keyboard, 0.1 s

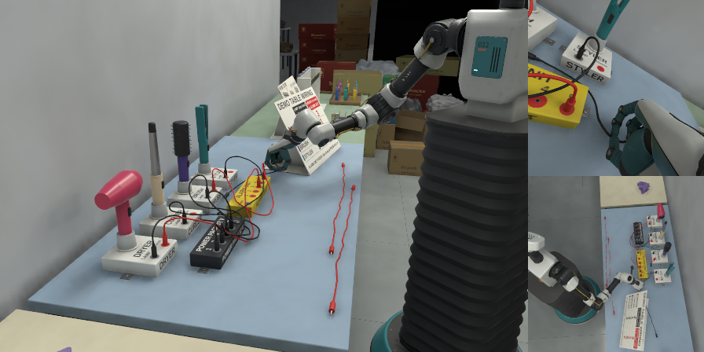R 49 545 1543, -1 100 0, -84 -1 55, 0, tips 20 39 107, 23 51 108, 6 45 63, -10 43 56, -22 42 51. Base. Camera 1379, 0 34 94, 100 0 0

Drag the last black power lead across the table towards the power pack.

> d12 s4
